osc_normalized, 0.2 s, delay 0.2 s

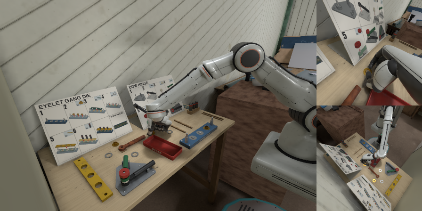R 710 266 7, 35 8 -93, 26 -97 2, 4, tips 24 47 154, 25 83 157, 9 62 99, -14 57 89, -30 56 80. Base. Camera 81 828 546, 66 -64 -39, -71 -71 -2

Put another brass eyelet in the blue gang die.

[-0.003, -0.004, 0.094, 0.000, 0.000, 0.000, 1.00, 0.000, 0.000, 0.000, 0.000, 0.000, 0.000, 0.000, 0.000, -0.017, 0.001, 0.003, -0.016, -0.002, 0.004, -0.014, 0.000, 0.000, 0.000]
